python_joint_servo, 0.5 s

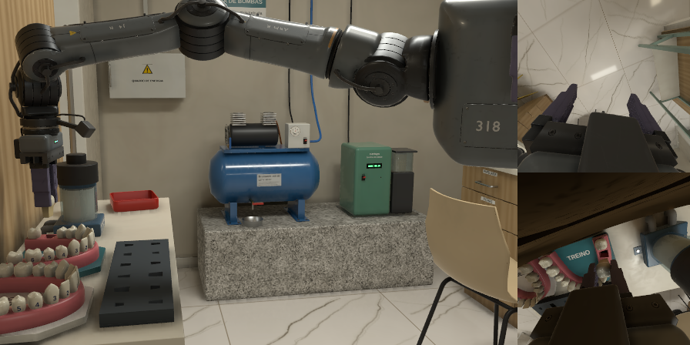R joints -32 110 -8 44 -71 41 119, 271 -827 111, 0 1 -100, -89 -45 0, 25. L joints 158 13 -114 118 -48 55 -158, 321 12 320, 0 0 -100, 0 -100 0, 94. Torso joints 547. Base. Camera 1015 -55 333, -90 -40 -17, -41 91 0
right.servo_j([-0.564, 1.917, -0.141, 0.774, -1.248, 0.724, 2.076])
right.gripper.move(0.025)
left.servo_j([2.756, 0.228, -1.991, 2.052, -0.841, 0.958, -2.765])
left.gripper.move(0.094)
torso.move(0.547)
base.move(0.000, 0.000, 0.000)

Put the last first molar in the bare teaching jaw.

right.servo_j([-0.563, 1.897, -0.133, 0.789, -1.232, 0.697, 2.086])
right.gripper.move(0.017)
